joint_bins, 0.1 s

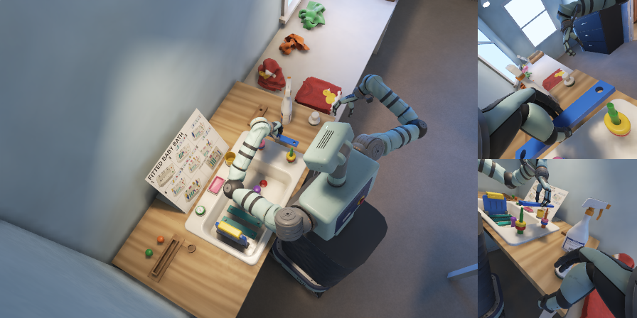R joints -31 64 49 116 147 -100 12, 267 -428 209, -21 38 -90, 87 50 0, 56, tips 13 5 105, 18 73 105, 4 73 106. L joints 76 21 -41 100 107 -100 42, 408 -99 254, -17 -4 -98, -26 97 0, 23, tips 13 -21 104, 18 -56 105, 4 -57 105. Torso joints 230. Base. Camera -107 557 1597, 37 -29 -88, -72 -69 -8

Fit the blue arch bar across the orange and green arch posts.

128 128 128 128 128 128 128 178 128 128 128 128 128 128 128 128 128 127 129 128 130 128 128 128 26 128 128 128 128 128 128 128 128 128 128 128 128 128
